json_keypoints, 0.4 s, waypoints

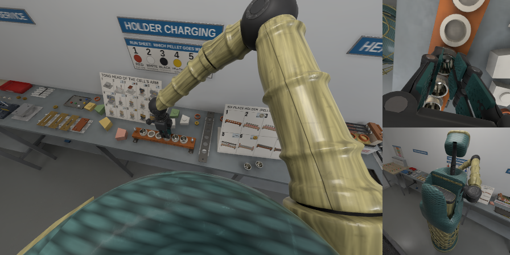R 532 269 938, 0 -1 -100, 100 3 0, 20. Base. Camera 121 17 1636, 57 14 -81, 23 -97 0
{"arm": {"points": [531.6, 270.8, 1058.5, 511.8, 268.8, 938.4, 552.1, 269.8, 938.5]}, "base": [0.0, 0.0, 0.000]}

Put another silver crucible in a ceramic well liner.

{"arm": {"points": [530.8, 260.3, 1079.2, 510.8, 258.1, 959.2, 551.1, 259.1, 959.2]}, "base": [0.1, 0.0, 0.000]}
